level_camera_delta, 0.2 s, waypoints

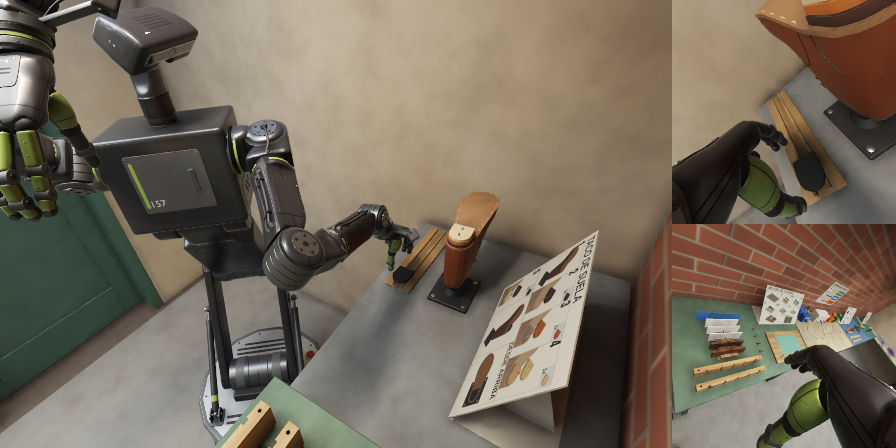R -335 174 376, 0 100 0, 10 0 -100, 96, tips 15 -12 123, 21 106 124, 4 106 125, -13 107 122, -28 104 102. L 116 693 783, 0 100 -1, -62 -1 -79, 75, tips 15 -2 125, 24 -92 125, 6 -92 125, -10 -40 66, -21 -39 60. Base. Camera 781, -6 58 81, 100 10 0

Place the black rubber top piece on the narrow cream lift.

R500500500 L499516501499503500501t500500500i500500500m501499500r500500500l501500500 B500500500
